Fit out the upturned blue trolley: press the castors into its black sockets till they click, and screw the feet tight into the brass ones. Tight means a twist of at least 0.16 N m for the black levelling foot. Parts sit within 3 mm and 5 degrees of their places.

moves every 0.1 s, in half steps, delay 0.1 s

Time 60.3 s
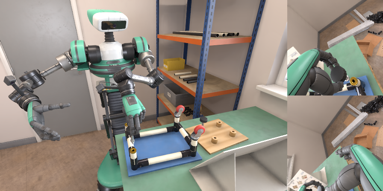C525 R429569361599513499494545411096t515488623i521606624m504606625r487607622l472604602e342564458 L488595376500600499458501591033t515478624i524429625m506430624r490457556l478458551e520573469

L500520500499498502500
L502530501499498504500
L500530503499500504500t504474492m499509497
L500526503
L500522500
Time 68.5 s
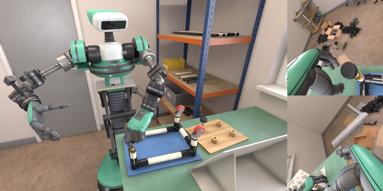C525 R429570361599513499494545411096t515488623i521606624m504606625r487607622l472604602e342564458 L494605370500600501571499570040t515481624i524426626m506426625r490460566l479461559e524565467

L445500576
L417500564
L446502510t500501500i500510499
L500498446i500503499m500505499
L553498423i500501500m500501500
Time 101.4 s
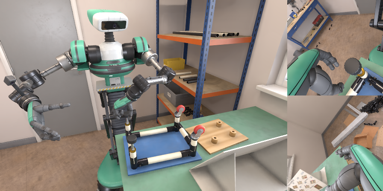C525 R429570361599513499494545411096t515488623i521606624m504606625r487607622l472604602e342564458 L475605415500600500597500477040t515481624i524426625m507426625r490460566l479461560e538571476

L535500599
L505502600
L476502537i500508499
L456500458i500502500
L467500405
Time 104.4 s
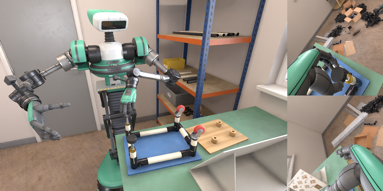C525 R429569362599513499494545411096t515488623i521606624m504606625r487607622l472604602e342564458 L478606426500600500527500596033t515477624i523429625m506431624r490460562l479460556e552582497

L498498496500504500500r500500497l500500498
L498498496500524500500t505459483l500500498
L498498496500546500500r500499497l500499498
L501498496500556500500
L501498496500558500500
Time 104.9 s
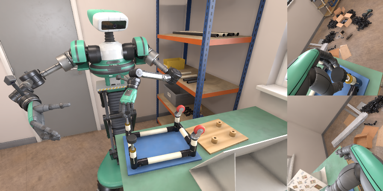C525 R429569362599513499494545411096t515488623i521606624m504606625r487607622l472604602e342564458 L478606426500600500546500589032t514478624i524430625m507431624r490459558l479459553e553580498

L501498496500560500500r500499498l500499499
L500498497499560502500
L501498496499560502500
L501498496500560500500i497520494r499498499l500500499
L500498497500560500500
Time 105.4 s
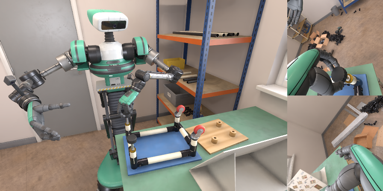C525 R429569361599513499494545411096t515488623i521606624m504606625r487607622l472604602e342564458 L478607425500600500584500554032t517477624i524429625m507431624r490458556l478458551e555576497

L500498497500560500500
L501498498500560500500
L501498498500556500500t498460483
L500498500500544500500
L502500501500494500500t494461484i497523493
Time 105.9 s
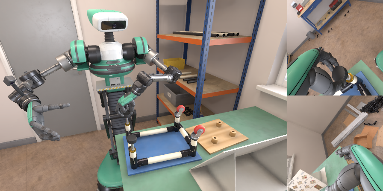C525 R429570361599513499494545411096t515488623i521606624m504606625r487607622l472604602e342564458 L478607425500600500600500507032t522477624i524428625m506432624r490457556l478458551e551575490

hold
Lt493460483i498522493m500515494
L501500498
hold
Lt497468488i498518495m500513495
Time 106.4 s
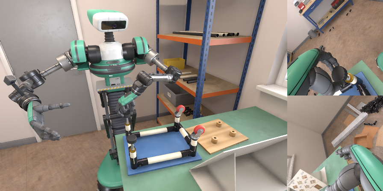C525 R429569361599513499494545411096t515488623i521606624m504606625r487607622l472604602e342564458 L478607425500600500599500514032t519476624i524428625m506431624r490457556l478458551e551575490

L501500498500498500500t497487497i499507498m500505498
L501500498500496500500t500501500i500499500m500499500
L500500500500494500500t500501500i500499500m500499500
L500498500501494498500t500502500i500499500m500498500
L500484500t500501500i500498500m500498500
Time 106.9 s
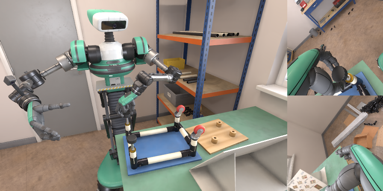C525 R429569361599513499494545411096t515488623i521606624m504606625r487607622l472604602e342564458 L478607425500600500598500518036t520479624i524426625m506429624r490457556l478458551e552575491

L500468500t499505500i499495500m500495500r500501501l500500501
L500456500494500501500t497510500i499490500m500490501r500502504l501501504
L500452503489500502500t497508500i500493500m500492501r500501503l501503504
L501444506479500505500t497505500i500498500r500502506l500501504
L501436506473500507500t498501500r500501504
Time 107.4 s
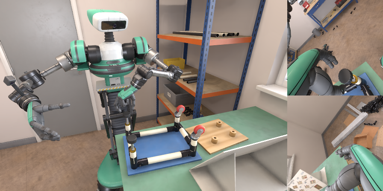C525 R429570361599513499494545411096t515488623i521606624m504606625r487607622l472604602e342564458 L478597425500600494598501519054t517488624i524417625m506419625r490458559l478460554e553573490

L500432507470500508500r500500504l500500502
L500432507470500508500r500499503l501500502
L501444506474500506500r500500502
L500460503479502505500r500500502l501500502
L500478500
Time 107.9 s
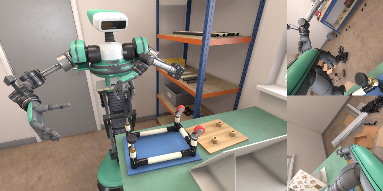C525 R429569361599513499494545411096t515488623i521606624m504606625r487607622l472604602e342564458 L478581425494595469598512517054t516488624i523419625m506419625r490459564l478460557e558570496

L500492500496500502500r500501501
Lr500501501l500501501
hold
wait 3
L500498503
hold
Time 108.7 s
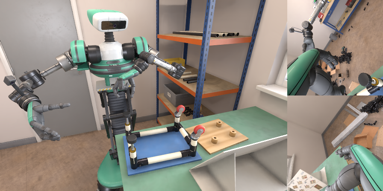C525 R429569361599513499494545411096t515488623i521606624m504606625r487607622l472604602e342564458 L478579425492594466598514516054t516488624i523419625m506419625r490460566l478461559e559570497

hold
hold
hold
hold
hold
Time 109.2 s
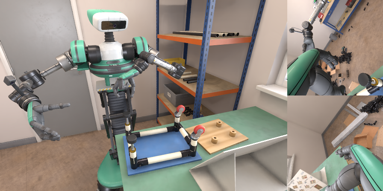C525 R429569361599513499494545411096t515488623i521606624m504606625r487607622l472604602e342564458 L478579425492594466598514516054t516488624i523419625m506419625r490460566l478461559e559570497

hold
hold
hold
hold
hold
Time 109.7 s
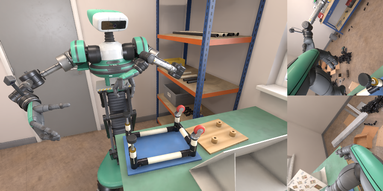C525 R429570361599513499494545411096t515488623i521606624m504606625r487607622l472604602e342564458 L478579425492594466598514516054t516488624i523419625m506419625r490460566l478461559e559570497

done
